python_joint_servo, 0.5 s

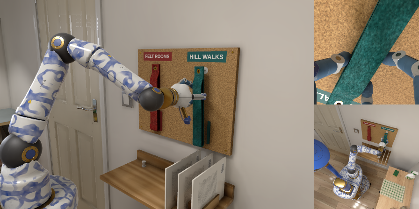R joints -6 24 -62 114 -56 -69 -34, 588 -277 406, 100 0 -7, 0 100 0, 47, tips 0 -32 147, 27 16 147, -27 16 146. Torso joints 517. Base. Camera -174 -738 554, 74 64 -21, 65 -76 0
arm.servo_j([-0.107, 0.414, -1.076, 1.990, -0.973, -1.209, -0.599])
arm.gripper.move(0.047)
arm.move_thumb(0.000, -0.032, 0.147)
arm.move_index(0.027, 0.016, 0.147)
arm.move_middle(-0.027, 0.016, 0.146)
torso.move(0.517)
base.move(0.000, 0.000, 0.000)

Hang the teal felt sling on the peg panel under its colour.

arm.servo_j([-0.105, 0.427, -1.075, 1.932, -1.024, -1.170, -0.538])
arm.gripper.move(0.046)
arm.move_thumb(0.000, -0.032, 0.146)
arm.move_index(0.027, 0.015, 0.146)
arm.move_middle(-0.027, 0.015, 0.146)
